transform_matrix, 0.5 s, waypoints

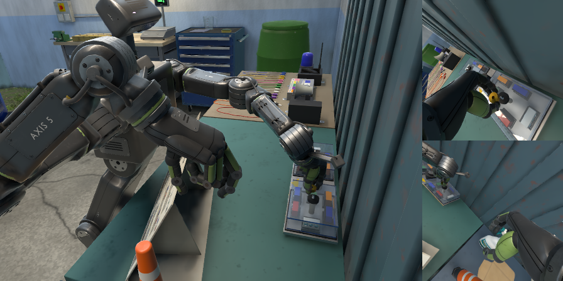R 403 -420 382, 0 0 -100, 97 26 0, 46, tips 15 16 124, 24 77 126, 6 77 125, -10 40 66, -21 39 59. L 585 -18 113, -2 0 -100, -45 -89 1, 19, tips 15 -30 124, 23 -63 125, 6 -64 125, -10 -43 56, -22 -42 51. Base. Camera 543 -759 660, -30 83 -48, 95 31 -5
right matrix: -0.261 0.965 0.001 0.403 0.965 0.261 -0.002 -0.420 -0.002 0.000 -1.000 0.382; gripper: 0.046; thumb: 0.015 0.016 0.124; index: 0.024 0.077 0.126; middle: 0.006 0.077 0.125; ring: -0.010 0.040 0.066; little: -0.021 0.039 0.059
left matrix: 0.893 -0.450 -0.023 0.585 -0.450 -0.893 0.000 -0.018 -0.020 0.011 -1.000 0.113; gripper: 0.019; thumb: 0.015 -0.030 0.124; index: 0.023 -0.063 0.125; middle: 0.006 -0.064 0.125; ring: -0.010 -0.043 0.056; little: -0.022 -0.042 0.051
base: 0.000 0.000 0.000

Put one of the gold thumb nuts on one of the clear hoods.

right matrix: -0.261 0.965 0.002 0.404 0.965 0.261 -0.003 -0.420 -0.003 0.002 -1.000 0.382; middle: 0.007 0.078 0.125; little: -0.021 0.039 0.060
left matrix: 0.895 -0.445 -0.017 0.589 -0.445 -0.895 0.000 -0.021 -0.015 0.008 -1.000 0.108; gripper: 0.005; thumb: 0.015 -0.042 0.121; index: 0.022 -0.057 0.123; middle: 0.006 -0.057 0.122; ring: -0.010 -0.044 0.055; little: -0.021 -0.041 0.052
